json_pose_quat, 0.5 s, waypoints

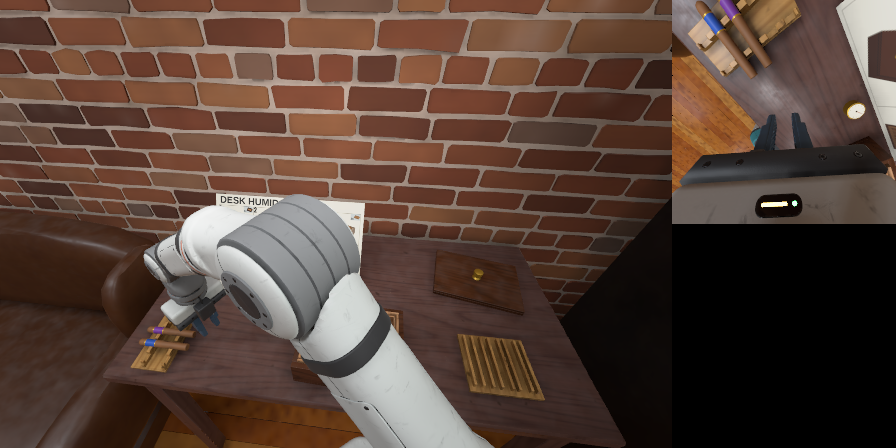R 261 560 111, 0 -1 -100, 95 -33 1, 22. Base. Camera 5 175 707, 74 22 -64, 29 -96 0
{"arm": {"position": [0.261, 0.560, 0.111], "rotation": [0.004, 0.814, 0.580, -0.001], "gripper": 0.022}, "base": [0.000, 0.000, 0.000]}

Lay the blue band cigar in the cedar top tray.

{"arm": {"position": [0.223, 0.686, 0.099], "rotation": [0.002, 0.657, 0.754, -0.001]}, "base": [0.000, 0.000, -0.001]}
